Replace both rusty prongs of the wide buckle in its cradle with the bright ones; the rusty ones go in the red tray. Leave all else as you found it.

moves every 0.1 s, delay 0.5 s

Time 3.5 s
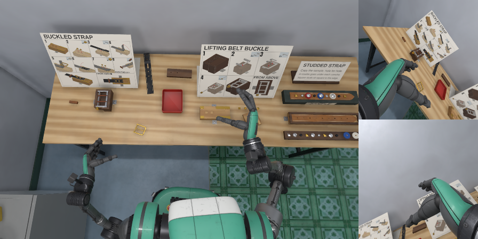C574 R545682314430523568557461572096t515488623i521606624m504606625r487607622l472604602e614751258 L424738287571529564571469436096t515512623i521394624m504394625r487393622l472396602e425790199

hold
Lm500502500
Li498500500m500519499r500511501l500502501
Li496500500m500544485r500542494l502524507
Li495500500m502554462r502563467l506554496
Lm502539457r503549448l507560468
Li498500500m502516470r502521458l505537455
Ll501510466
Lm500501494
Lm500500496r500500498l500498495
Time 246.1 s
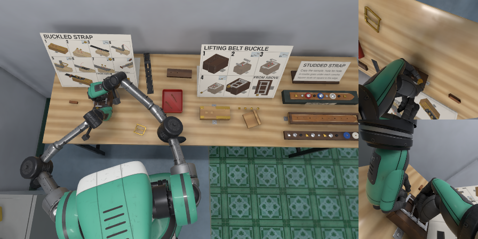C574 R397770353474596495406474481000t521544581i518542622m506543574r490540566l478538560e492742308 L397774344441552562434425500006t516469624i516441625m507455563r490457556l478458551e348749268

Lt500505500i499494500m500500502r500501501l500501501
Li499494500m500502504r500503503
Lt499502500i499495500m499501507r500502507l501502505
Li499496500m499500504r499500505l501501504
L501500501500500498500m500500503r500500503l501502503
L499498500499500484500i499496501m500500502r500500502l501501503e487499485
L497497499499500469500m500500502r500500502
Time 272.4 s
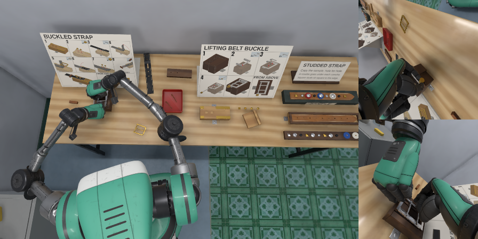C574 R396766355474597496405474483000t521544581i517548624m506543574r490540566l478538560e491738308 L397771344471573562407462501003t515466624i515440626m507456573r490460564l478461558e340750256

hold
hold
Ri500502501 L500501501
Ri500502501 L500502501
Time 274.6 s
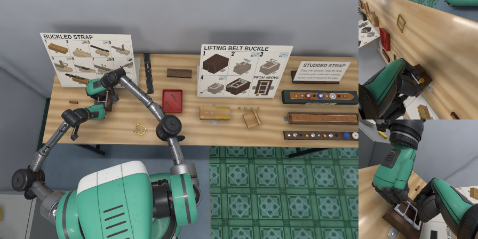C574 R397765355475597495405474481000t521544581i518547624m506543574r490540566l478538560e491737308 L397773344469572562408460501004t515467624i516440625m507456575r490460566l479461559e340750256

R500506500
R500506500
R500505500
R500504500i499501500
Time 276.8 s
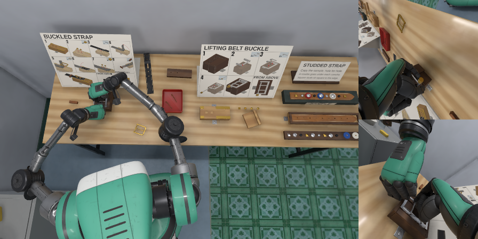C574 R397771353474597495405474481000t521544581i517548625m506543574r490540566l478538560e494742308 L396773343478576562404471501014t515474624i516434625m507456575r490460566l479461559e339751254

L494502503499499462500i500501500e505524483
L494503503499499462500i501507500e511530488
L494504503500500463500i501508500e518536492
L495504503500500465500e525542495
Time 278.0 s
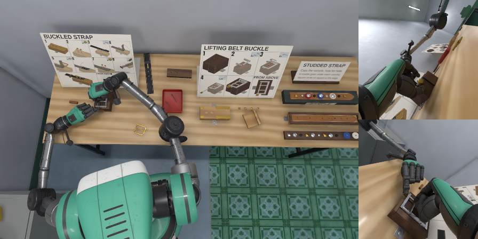C574 R397771353474597495405474481000t521544581i517548625m506543574r490540566l478538560e494742308 L394774343562550561437577501015t515474624i515431626m507456574r490460566l479461559e344774235

Ri500502501 Lt500496500
Ri500499500 Lt500498499i500505499
Ri500498499 L500499500500500502500t501487496i502516495m500500498r500500498l500500498
Ri500497499 L502498500500500516500t503476490i505526488m500500497r500500497l500500497
L505497500500501532500t502481493i504521491m500500497
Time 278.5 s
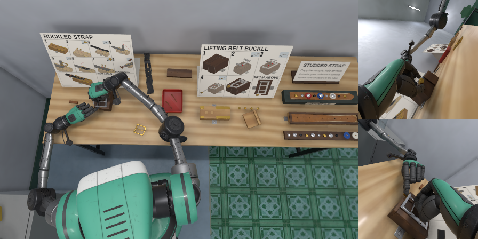C574 R397771353474597495405474481000t521544581i517549625m506543574r490540566l478538560e494742308 L394774344562550561437577501008t515471624i516438626m507456574r490460566l479461559e344774235

L507497499500501540500t502480493i504522490m500500497r500500497l501500497
L507498499501500542500i504523490m500500497r500500497
Ri500498499 L507500499501500542500t502483493i502520491m500500497l501499498
L507501499500500539500t502487495i502517493m500500497r499500497l500500498
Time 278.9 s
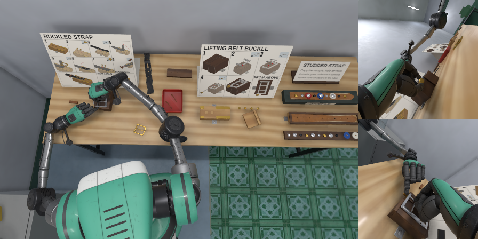C574 R397771353474597495405474481000t521544581i517548625m506543574r490540566l478538560e494742308 L394773344557555561431572501001t515466623i516442625m507456573r491460564l479461558e342772236

L503501500500500525500t502491498i502512496m500500497l500500498
Ri501496499 L501501500500500510500t503494499i502510497m500500497r500499497l500500498
L499501500500500502500t502495499i501509497m500500497l500499498
Lt502497499i501507498m500500497r500499498
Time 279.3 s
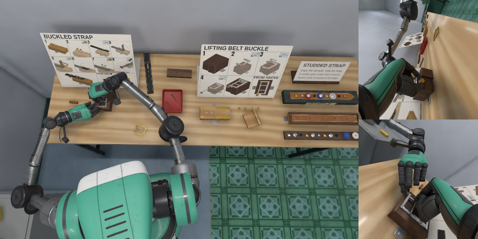C574 R397771353474597495405474481000t521544581i517548625m506543574r490540566l478538560e494742308 L396773343513578562401515502001t514465623i516442625m507456569r491460561l480460554e336756241

Ri500497499 Lt502499500i501505499r499499499l500499500
Lt501501500i500504499m500500501r499499500l500499501
Lm500500503r500499502l500500502
Lt501501500i500503499m500500504r500500503l500500502
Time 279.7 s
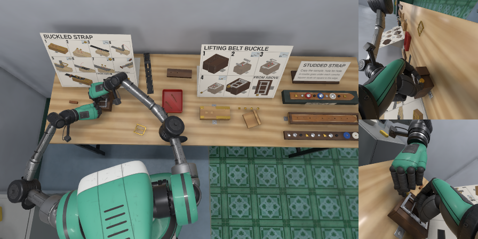C574 R398771353474597495405474481000t521544581i518548625m506543574r490540566l478538560e494742308 L396772343500578562400499501002t515466623i516441625m507456565r490459558l479460552e336753245

L500501501500500502500l501501502
L503502500500500515500t501497500i501507498
Ri500498499 L506503500500500530500t500493498i502510497m500500499r500500499
L507503501500500539500t500490497i502513496m500500497r500499498l500499498
L507503501501500540500t500492498i501510497r500499497
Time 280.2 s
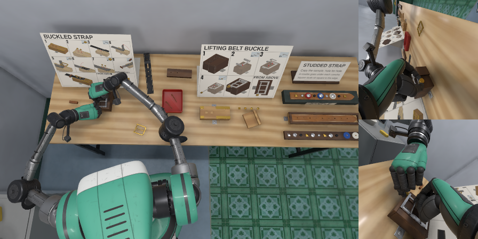C574 R397771353474597495405474481000t521544581i517548624m506543574r490540566l478538560e494742308 L396772343500578562400499501004t516467624i516440626m507456566r490458559l478459553e336753245

L506504501501500540500t500494498i501507497m500500497l500499498
L505504501501500538500t500495499i501506498m500499498r500499498e524490536
L503502501501499525500t500496499i500504499m499500500r500500499
L501500501t500491498i501507498
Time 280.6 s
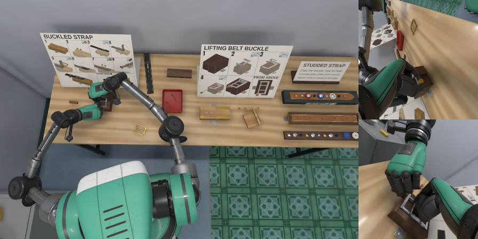C574 R397771353474597495405474481000t521544581i517546624m506543574r490540566l478538560e494742308 L397773343474574562406465502003t516467624i516442625m507456566r490458559l479460554e339751254

L500500501500500501500t501489496i502511496
Lt501492498i502509497m500499499r500499499
Lt501494498i501507497l500499499
Lt501493498i501508497
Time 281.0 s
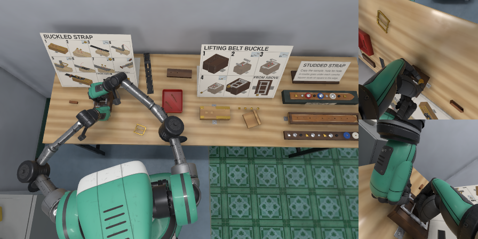C574 R397771353474597495405474481000t521543581i517546624m506543574r490540566l478538560e493741308 L398774343442552563434425501004t516468624i516442625m507455564r490457557l478459552e348748268

Lt500492498
Lt501487496i502513496
Lt501488496
Ri500501500 Lt500496499i500504499
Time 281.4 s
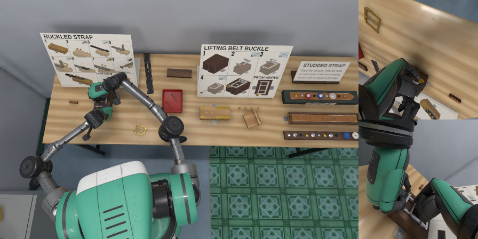C574 R397771353474597495405474481000t521543581i518546624m506543574r490540566l478538560e493741308 L398774344441551563435424501004t516467624i516442625m506455563r490457556l478458551e348748268

Lt500501500i500499500
Lt500502500i500498500
Lt500502500i500498500
L500500500t500503500i500498500
Lt500504500i500495500m500500502r500501501l500501501
Lt500504500i500494500m500499504r500500503l500500503
Li499495500m500501505r500502506l500501504
Ri499502501 Lm500502507r500501503l501502506
Li499497500m500502505r500503504
Ri499503501 Lt499501500m500501504r500502503l500500502
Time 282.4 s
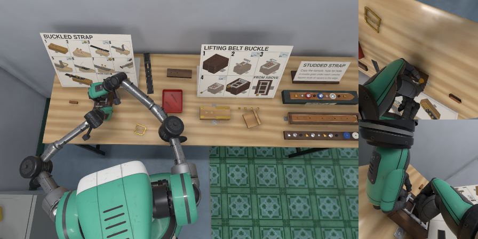C574 R397771353474597495405474481000t521543581i518546624m506543574r490540566l478538560e493741308 L398774344441551563435424501010t516471624i516437625m506455564r490457556l478458551e348748268

L500500500500500497500t499501501m500500502r500501503l500500502
L498499500499500484500i499497501m500500502r500500502
L496497499499500469500i499496501
L494496498499500460500r500499501
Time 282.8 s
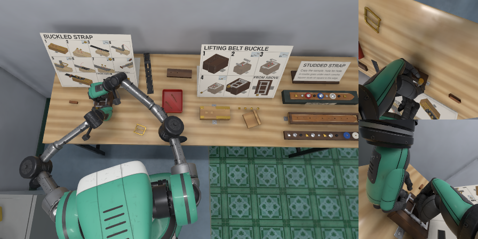C574 R397771353474597495405474481000t521543581i517547624m506543574r490540566l478538560e494741308 L397774343441551563435424501013t516473624i516434625m506456570r490459561l478460557e348748268

L494496498500500458500i498496501r500499501l501501500
L494497498500500459500i498495501
L493497500499500459500
L493499501499500459500
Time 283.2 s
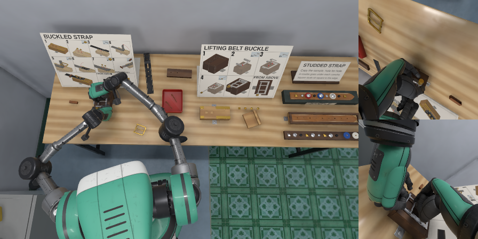C574 R398771353474597495405474481000t521544581i517549625m506543574r490540566l478538560e494741308 L397774343453563562420440501014t515474625i516434625m506457574r490461565l478460559e344749262

L492501503500500459500i499497500
L492503504500500459500
Ri500499500 L492504503499500459500i500502500
L493504503499500459500i501503500e517538490
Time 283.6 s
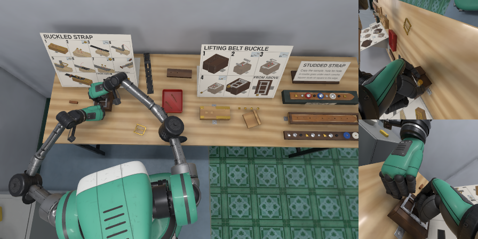C574 R398771353474597495405474481000t521544581i517549625m506543574r490540566l478538560e494741308 L396773342490578562401486502014t515474625i515433626m506457574r490460566l479461559e336752245

L493505503500500461500e523542494
L496504502500499475500e519531497
L499503500500500490500i500501499
hold
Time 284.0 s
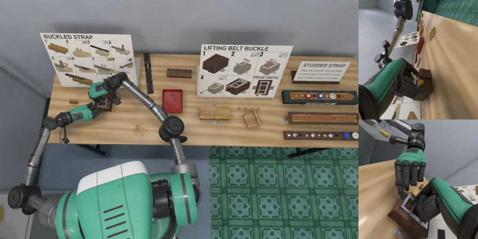C574 R398771353474597495405474481000t521544581i517549625m506543574r490540566l478538560e494741308 L395773343535571561410543502016t515474625i514429626m506457574r490460566l479461559e337762237

Ri500499500
hold
hold
hold
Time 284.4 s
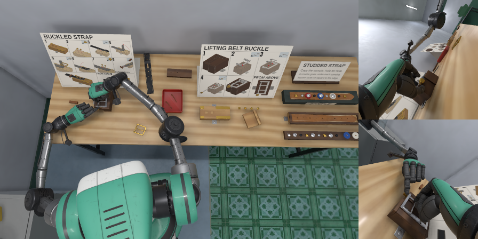C574 R397771353474597495405474481000t521544581i517548625m506543574r490540566l478538560e494742308 L394773344561550561436577501015t515475625i515432626m506457574r490460566l479461559e344773235

hold
hold
L501500501t500496499i500502500
L502500502t500494499i500504500e504505502
Lt500495500e506507502
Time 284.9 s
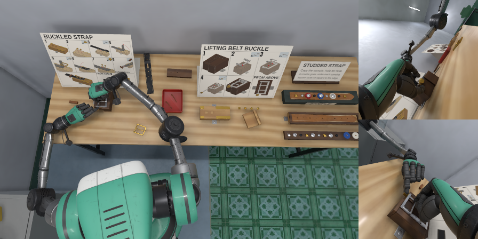C574 R397771353474597495405474481000t521544581i517548624m506543574r490540566l478538560e494742308 L394774343562550561437577501015t515475625i515433625m506457574r490460566l479461559e344773235

Lt500496500i500504500
Lt500499500i500502500
L500500500500500502500t501489497i502511497m500500499r500500499
L502498500500500516500t500499500i500501500m500500501r499500500
L505496500500500531500t501491497i501509497m500499500
L507496500500500539500t503476491i504524490m500500498r500500498l500500498
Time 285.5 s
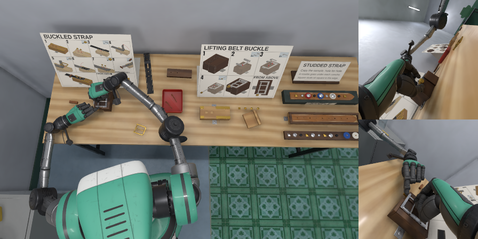C574 R397771353474597495405474481000t521544581i517548624m506543574r490540566l478538560e494742308 L394774344562550561437577501007t515469624i515437625m506457574r490460566l479461559e345775235

L507497499501500541500t505465482i507534481m500500497r500500497
L507498499501500541500t504467483i506531483m500500497l501500497
L507499499501500541500t504469485i506529485m500500497r500500497
L507500500500500541500t503473488i505527487m500500497r500500497l501499497
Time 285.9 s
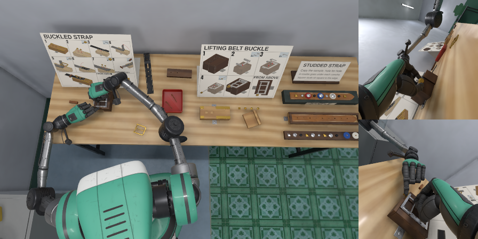C574 R397771353474597495405474481000t521544581i517547624m506543574r490540566l478538560e494742308 L395773344550562561422562501003t515466624i516440625m507457574r490460565l479461559e341769236

L507502500500500541500t503477491i504523490m500500497
L507503500500500541500t502482493i503519493m500500497r500499497l500500498
L507504501501500541500t502486496i502514495m500500497l500500498
L506505501501500541500t502490497i502511496m500500497r500499497l500500498
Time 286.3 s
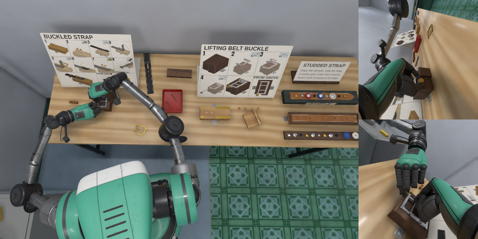C574 R397771353474597495405474481000t521544581i517548624m506543574r490540566l478538560e494742308 L396773344508578562400509501000t515464623i516441624m507456570r490460562l479461556e336755243

L505505501501500538500t502493498i501507498m500500497l500499498e523488537
L503503501500500525500t502494499i501505499m500499498r500499498e515489524
Ri500501500 Lt501493498l500499499
Lt501492497i501506498m500499499r499498499l500499500
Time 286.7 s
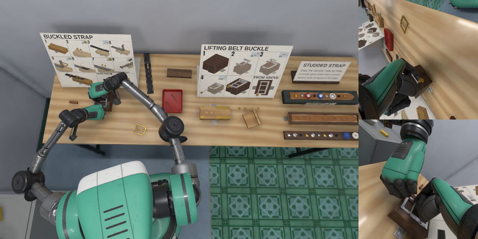C574 R398771353474597495405474481000t521544581i517548625m506543574r490540566l478538560e494742308 L397773344464569562412453501001t514465624i516441625m507456566r490459559l479460553e342751258

Lt500494498i500505498l500499500
Lt500497499i500503499r500499500
Lt500499500i500501500r500501500
Ri499501500 Lt501500500i500499500r501501500l500501500
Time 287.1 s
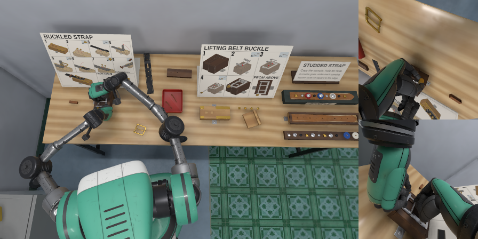C574 R398771353474597495405474481000t521544581i517548625m506543574r490540566l478538560e494742308 L398774344441551563435424501003t515466624i516441625m507455564r490458556l478459551e348748268

Ri499502500 Lt500501500i500499500m500500501
Lt500502500i500498500
Ri499503500 Lt500503500i500498500
Ri499504500 L501500500t500506500i500495500m500501501r500501502l501500501
Lm500499503r499501502l501502503
Ri499505501 Li499495500m500501506r499501506l501501505
Ri499505501 Lm499500505r500501504
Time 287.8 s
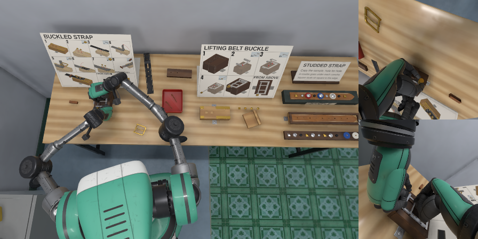C574 R397771353474597495405474481000t521544581i517547624m506543574r490540566l478538560e494742308 L397774344441551563435424501007t515468624i516438625m507455564r491458556l478459551e348748268

Ri499506501 Li499495501m499499504l500500502
Li499495501m500500502r500500502l500500502
Ri498506501 L500500501500500497500i499495501m500500502
Ri498506501 L499498500500500484500m500500502r500500502l500500502
Ri498507501 L496497499499500469500i498495501m500500502r500500502l500500502
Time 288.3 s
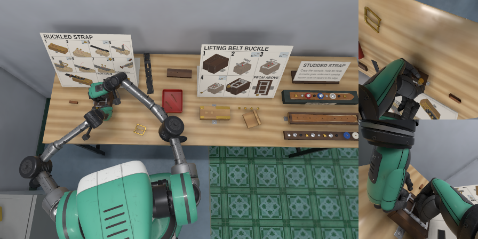C574 R397771353474597495405474481000t521544581i517548624m506543574r490540566l478538560e494742308 L397774344441551562435424501013t515474624i516435625m507456569r490460561l479461556e348748268

L495496498499500460500r500500502
Ri498508502 L494496498500500458500i498495501r500500502
L495497498500500458500i498493501m500501501
Ri498506501 L495497499499500459500
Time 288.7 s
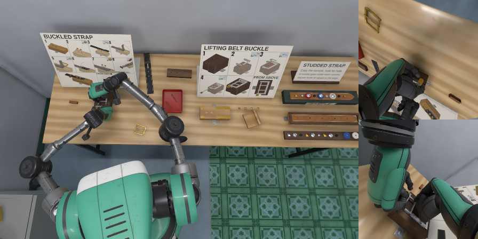C574 R398771353474597495405474481000t521544581i517549625m506543574r490540566l478538560e494742308 L397774344443554562432427501014t515474624i516434625m506456571r490460563l478461558e346748266

L494499501499500459500i498493500
Ri499503500 L493501503500500459500
Ri499503500 L493503503500500459500e503522479
Ri499503500 L493504503499500459500i500502500
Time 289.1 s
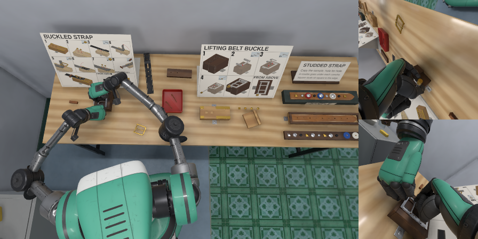C574 R397771353474597495405474481000t521544581i517552626m506543574r490540566l478538560e494742308 L396773342479576562404473501014t515474624i515434625m506456573r490460566l478461559e337751249

L493504503499500459500i501505500
Ri499503500 L494506502499500461500e528549494
Ri499503500 L496505501500500475500e523537497
L500503500500500490500e512517499
